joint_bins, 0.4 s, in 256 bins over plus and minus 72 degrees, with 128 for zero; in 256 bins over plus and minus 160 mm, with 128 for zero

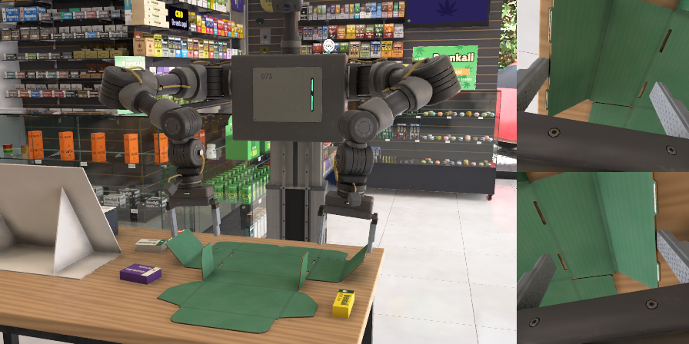R joints 91 29 -112 104 -64 -4 -10, 495 -191 73, 1 9 -100, -10 -99 -9, 110. L joints 94 26 -118 95 -59 4 -27, 532 200 73, 0 -9 -100, -9 -99 9, 110. Torso joints 783. Base. Camera 1850 252 494, -96 -19 -18, -19 98 -1

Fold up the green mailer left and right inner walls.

126 116 133 121 128 130 135 255 126 118 134 127 127 128 138 255 128 128 128 128
